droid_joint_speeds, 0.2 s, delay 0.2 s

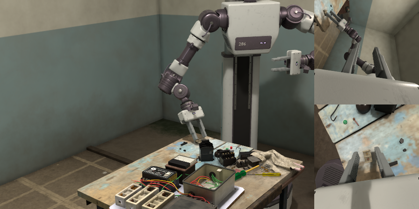R joints -4 34 14 105 -75 -35 -133, 447 -317 649, 49 29 -82, 52 -85 1, 42. L joints 30 67 -69 142 2 5 -41, 336 32 941, 26 -97 0, 0 0 100, 36. Torso joints 623. Camera 2189 -588 1365, -95 5 -30, 6 100 -4

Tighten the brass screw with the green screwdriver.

[0.58, 0.63, -0.76, 0.31, 0.20, 0.15, 0.99, 0.59, 0.01, 0.00, 0.00, 0.01, 0.00, -0.01, 0.01, 0.65, -0.004]
